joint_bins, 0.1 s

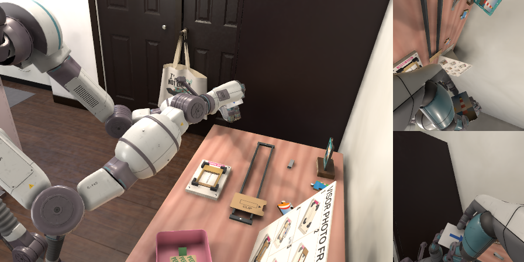R joints 78 15 -55 94 42 -31 58, 794 258 264, 8 85 -52, 87 20 46, 19, tips 22 30 153, 23 86 154, 9 55 83. L joints 52 12 19 75 109 -88 92, 797 282 238, 5 -61 79, -45 70 56, 35, tips 22 -20 153, 22 -98 154, 9 -54 90. Torso joints 473. Base. Camera 878 -798 776, -16 83 -54, 97 22 4

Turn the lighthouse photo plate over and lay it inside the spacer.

128 128 128 128 128 128 128 38 128 128 128 128 128 128 128 128 128 128 129 128 125 128 126 126 68 128 130 128 128 127 128 128 127 130 128 128 128 128
